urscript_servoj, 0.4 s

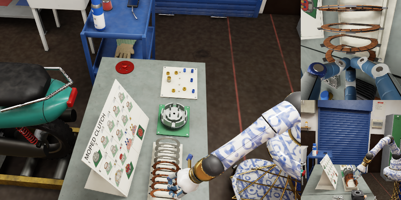R joints -27 46 -10 81 -19 30 -100, 696 159 117, 49 -12 -87, -61 67 -43, 2, tips 0 -9 146, 7 3 147, -10 5 147. Torso joints 506. Base. Camera 835 617 1212, -9 -64 -76, -99 15 -1
servoj([-0.4691, 0.7988, -0.1824, 1.4159, -0.3278, 0.5202, -1.7505])
rq_move(251)
set_thumb([0.000, -0.009, 0.146])
set_index([0.007, 0.003, 0.147])
set_middle([-0.010, 0.005, 0.147])
set_torso([0.506])
set_base([0.000, 0.000, 0.0000])

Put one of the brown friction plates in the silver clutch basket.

servoj([-0.4685, 0.7663, -0.1804, 1.4076, -0.3146, 0.5579, -1.7736])
rq_move(255)
set_thumb([0.000, 0.002, 0.140])
set_index([-0.006, -0.004, 0.137])
set_middle([0.005, -0.003, 0.137])
set_base([0.000, 0.000, 0.0001])
